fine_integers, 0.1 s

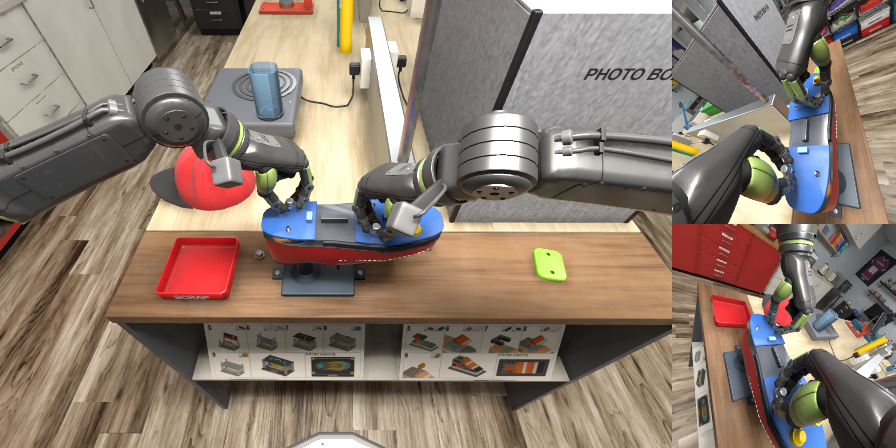R 413 -64 1006, 2 2 -100, 74 67 3, 11, tips 16 34 124, 24 61 125, 6 59 125, -10 40 61, -21 40 55. L 467 75 1006, 1 -2 -100, -52 85 -2, 11, tips 16 -34 124, 24 -60 125, 6 -60 125, -10 -40 61, -21 -39 55. Base. Head 0 50. Camera 100 0 1392, 64 0 -77, 0 -100 0
41334,-6374,100571,12761,28552,384,1099,1570,3424,12381,2420,6140,12494,650,5907,12488,-958,4006,6054,-2054,3975,5459,46697,7480,100603,-8542,30225,-404,1116,1563,-3380,12396,2354,-6040,12489,587,-5953,12508,-989,-4007,6080,-2079,-3902,5454,0,0,0,-8,8724

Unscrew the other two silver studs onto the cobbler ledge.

41520,-6358,100575,7631,30418,539,0,1672,4953,11871,2280,5392,12248,612,5139,12153,-958,4106,5754,-2054,3975,5259,46713,7366,100602,-13655,28269,-519,0,1665,-4901,11885,2211,-5317,12225,588,-5186,12230,-994,-4015,5846,-2079,-4002,5254,-3,0,-2,-4,8722
